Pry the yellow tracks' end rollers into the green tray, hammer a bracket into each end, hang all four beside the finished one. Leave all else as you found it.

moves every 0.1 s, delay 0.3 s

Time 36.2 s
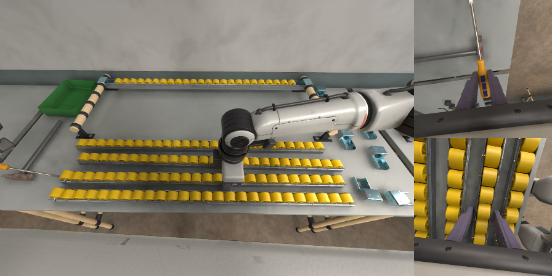C554 R514624301501600500499500400047e587540297 L342604306449586501499500400022e361531233 E503554

R501495535500501500500 L497490520500500495500
R500503536
R500512522500501500500
R500519507
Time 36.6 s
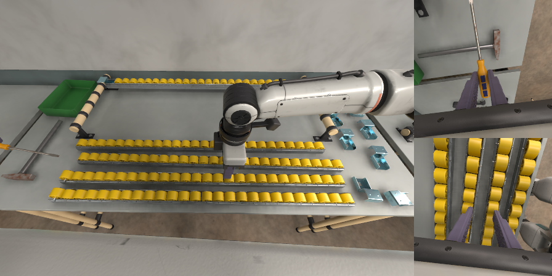C554 R515617311501600500498500400047e587535298 L340598318460591500499499400022e362532243 E503554

R500523501 L500500500
R500521500
R500513500
hold
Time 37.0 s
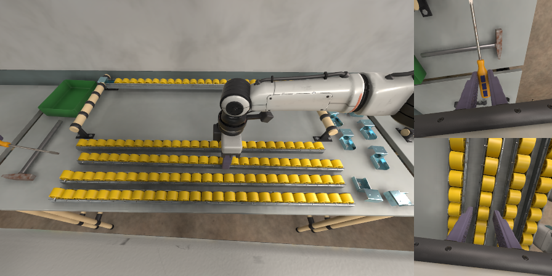C554 R514624317501600499497499400047e585539298 L340598318459591500499500400022e362532243 E503554

hold
hold
R500500500500500500460
R500500500500500500460
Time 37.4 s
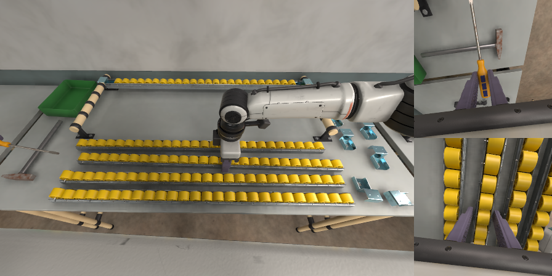C554 R514627317501600500497500400047e584541298 L340598318459591500499500400022e362532243 E503554

R500500500500500500460
R500499500500500500461
R499499500 L500501500
R494498500 L500508500
R489498499500499500500 L500515500
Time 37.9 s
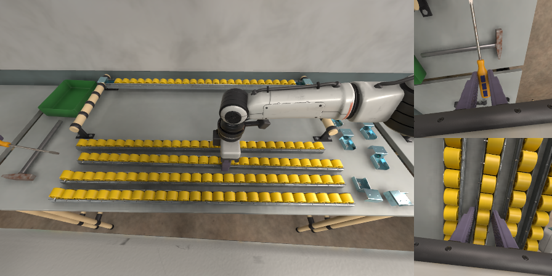C554 R514627317501600500497500400039e584541298 L340598318459591500499500400022e362532243 E503554

R485499499500498500500 L499519500
R485500499 L499519500
R490500499 L500519499
L501517500
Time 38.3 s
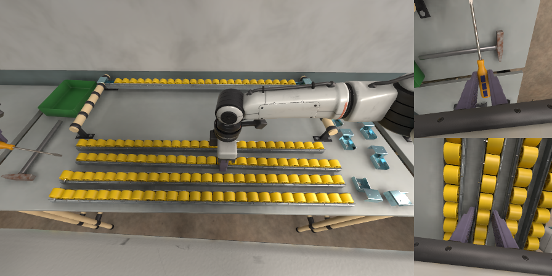C554 R511627317501600500497500400040e581541299 L340603318459591500499500400022e362533244 E503554

L501511500
hold
hold
hold
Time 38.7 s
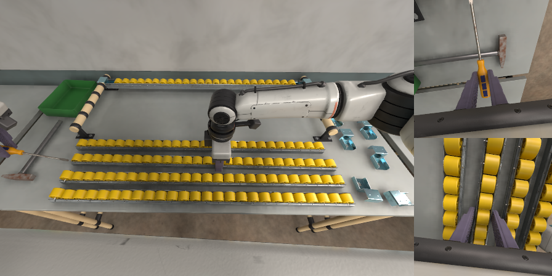C554 R509627317502600500498500400040e579541300 L340610318459591500499500400022e362533245 E503554

L508502504500501500500
L515506507
R499500499 L513508506500501500500
L508508502
L509505500
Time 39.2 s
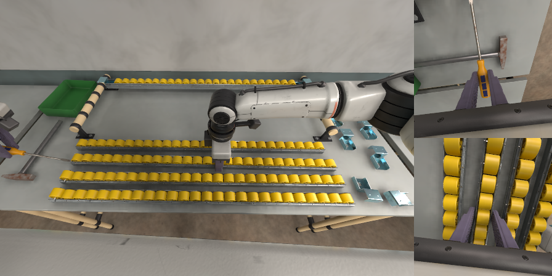C554 R509627317502600500498500400040e579541300 L342611319459591501498500400022e363534246 E503554

L511501499500500501500
L511494500500500505500
L513489500500500508500
L508484500500500511500
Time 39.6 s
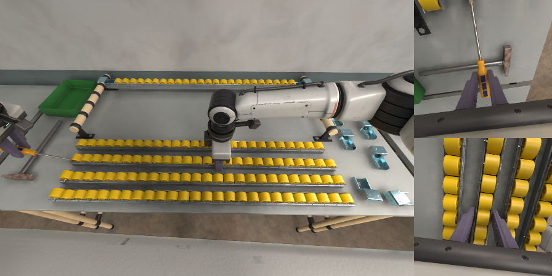C554 R509627317502600500498500400040e579541300 L346614320459591501498500400022e363534247 E503554

L508485500500500511500
L509486500500500511500
L508487500500500511500e502499511
L507492500500500507500e502498508
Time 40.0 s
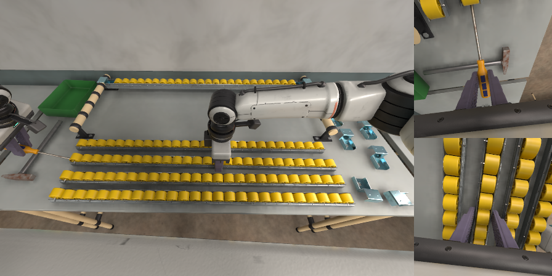C554 R509627317501600500498500400040e579541300 L350609320447585501497500400022e363535250 E503554

L505497500
hold
L499500500
L489501500500500497500
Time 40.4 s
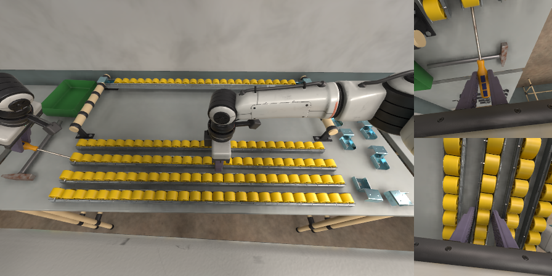C554 R509627316501600500498500400040e579541300 L354604320437578502497500400022e364535253 E503554

L478503500500500494500
L472502500500500492500
L474500501500500492500
L485499501501500495500
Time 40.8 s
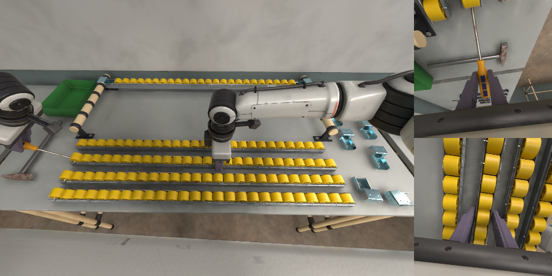C554 R509627316501600500498500400040e579541300 L351605320439579501498500400022e363534251 E503554

L495499500
hold
hold
R499500500499499501510
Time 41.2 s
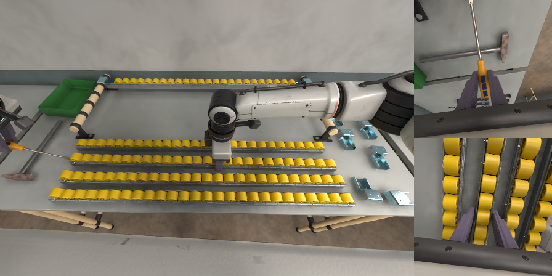C554 R509627316501600500498500400040e579541300 L342605320447585501498500400022e363533247 E503554

R500500500499499501507
hold
hold
hold
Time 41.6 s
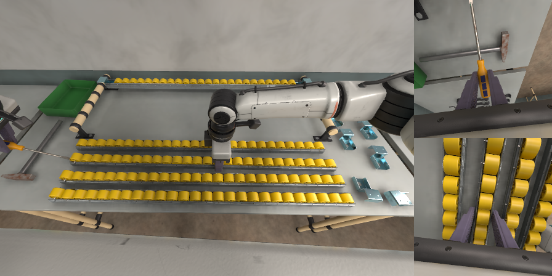C554 R509627317501600499498499400040e579541300 L342605320447585502498500400022e363533247 E503554

R500500500500499500500
R500497500 L500499502500500499500
R500484500e501489501 L498493512499500496500
R501471503500501500500e503482501 L495486523499499493500
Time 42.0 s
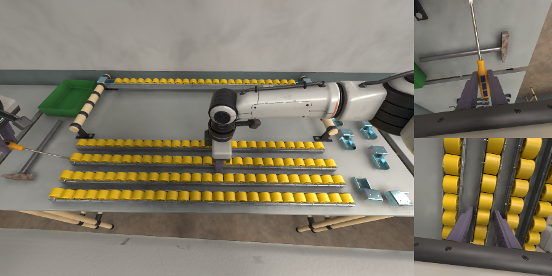C554 R509627316501600499499499400047e579542300 L342605320447585502498500400022e363533247 E503554

R505473516e505484500 L495483528500499491500
R511485529e503492500 L495484526500500492500
R513495538500500500500e500499500 L497490516500500495500
R513501539e499500500 L499496506
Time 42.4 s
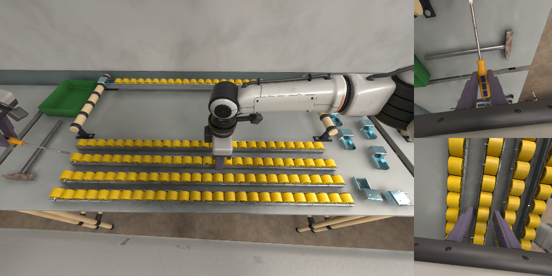C554 R509619318501600500499500400047e580536300 L341602327454589500499499400022e364533254 E503554

R509511524
R503520508501499500500
R500523500
R500522499
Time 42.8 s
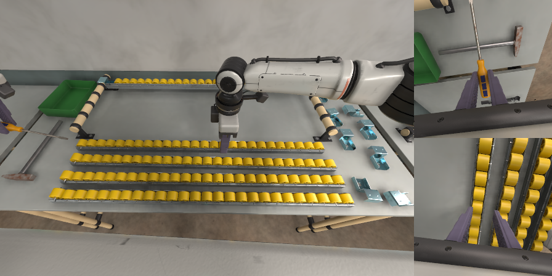C554 R514618333501600499498499400047e580536300 L340598333459591500499500400022e366533257 E503554

R500513500
R500504500
R500500500
hold
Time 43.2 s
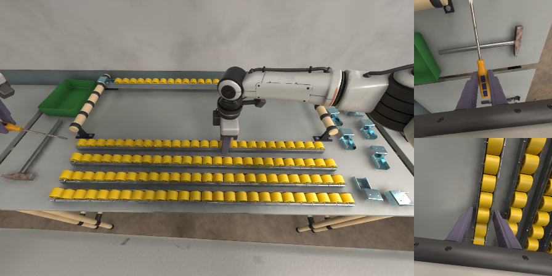C554 R515627333501600500499500400047e579541300 L340597333459591500499500400022e366533257 E503554

R500500500500500500460
R500500500500500500460
R500500500500500500460
hold
R500500500500500500461
hold
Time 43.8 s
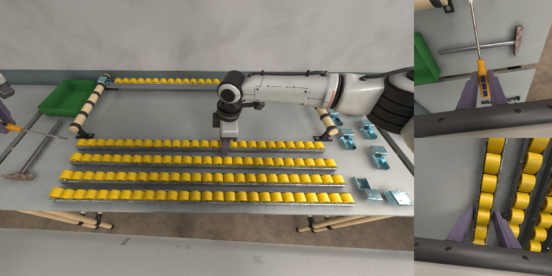C554 R515627333501600500499500400047e579541300 L340598333459591500499500400022e366533257 E503554

R501500499 L500501500
R505500495 L500508500
R509500491 L500515500
R508500492 L500518499
R505500495 L500518499
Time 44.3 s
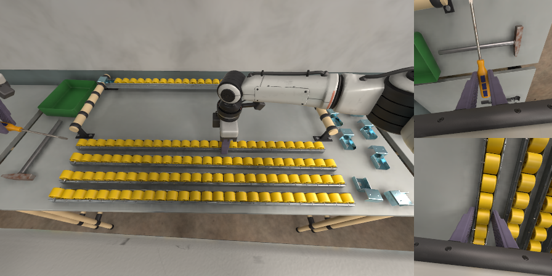C554 R515627333501600500499500400040e580541300 L340598333459591500499500400022e366533257 E503554

L500519500
R501500499 L500518500
L501510500
L501503500
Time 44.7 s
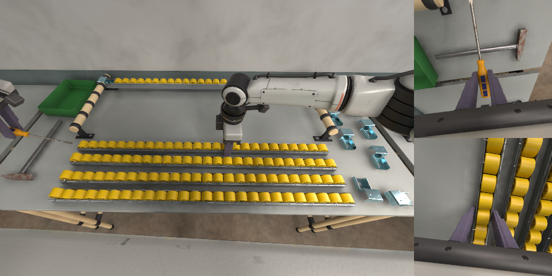C554 R517627331500600500499500400040e583541299 L340606332459591500499500400022e366535258 E503554

hold
hold
L507502501
L514505502
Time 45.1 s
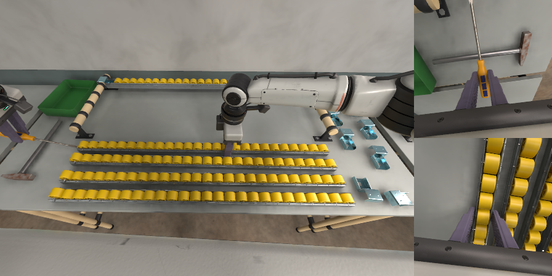C554 R517627331500600500499500400040e582541299 L340610332459591500499500400022e366535258 E503554

L513508502
L509509500
L510505500
L511500500e500496500
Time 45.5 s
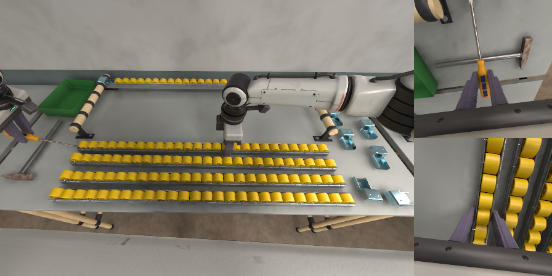C554 R517627331500600500499500400040e583541299 L344612333458591500499500400022e367536259 E503554

L510493500501500504500
L511488501500501509500
L508485500500500512500
L508485500500500511500
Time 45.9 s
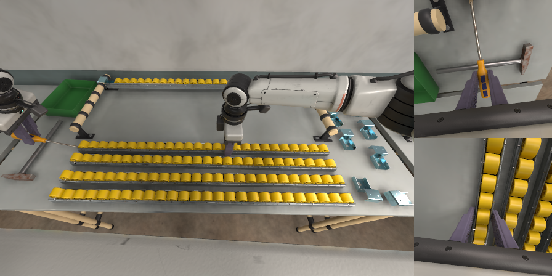C554 R517627331501600500499500400040e582541299 L348613333457590501498500400022e367536260 E503554

L508485499500500511500
L508487499500500511500
L507492500500499507500
L505497500
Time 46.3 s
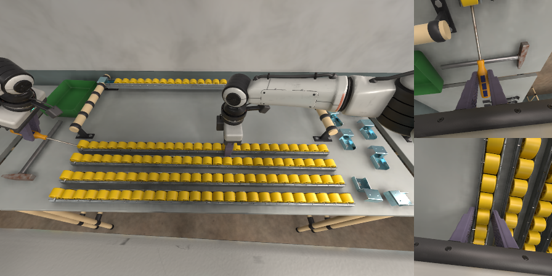C554 R517627331501600500499500400040e582541299 L352606333442581501498500400022e368536262 E503554

hold
L499501500
L489502501500501497500
L478503501500501494500
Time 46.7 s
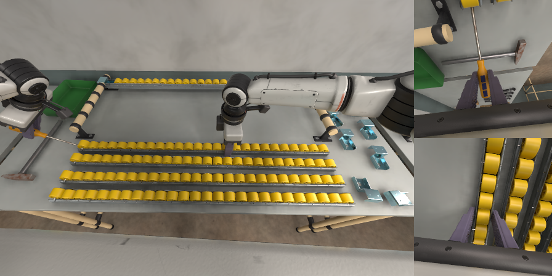C554 R517627331501600500499500400040e582541299 L354604333437578501499500400022e369536264 E503554

L472502500500500492500
L474500500500500492500
L484499500500500495500
hold
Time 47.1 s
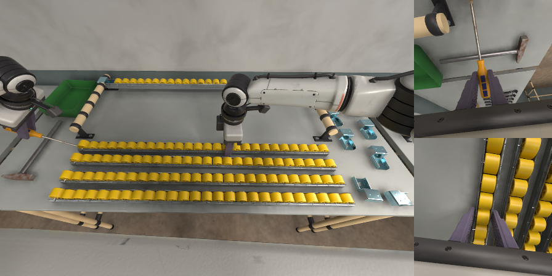C554 R517627331501600500499500400040e582541299 L346605333443582501498500400022e367535261 E503554

hold
hold
R499500500500499500510
R499500500500499500507
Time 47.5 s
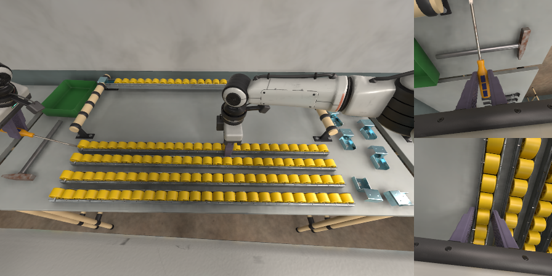C554 R517627331501600500499500400040e582541299 L342605333447585501498500400022e366535259 E503554

hold
hold
R501497500 L501497500
R501482500 L509486500499501497500
R499467501500502501500 L519474500499502494500
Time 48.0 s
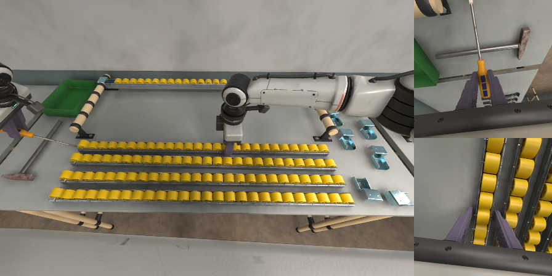C554 R517627331500600500499500400047e582541299 L342605333447585501498500400022e366535259 E503554

R495467501499510506500 L536471500498503489500
R490476502498518512500 L552473500497505484500
R486483503496523516500e519500493 L561478500497507481500e501490505
R485485503495525517500 L563482499497507480500
